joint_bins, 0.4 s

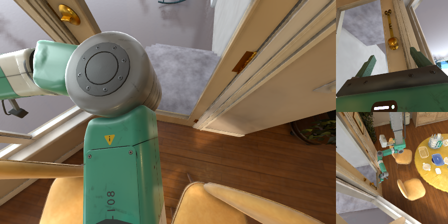R joints -10 103 -96 97 63 -94 105, 429 436 269, 65 1 -76, -2 100 -1, 95. Torso joints 77. Base. Camera 255 11 615, 35 7 -93, 20 -98 0

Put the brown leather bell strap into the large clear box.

123 109 97 110 92 153 135 220 128 128 128 128
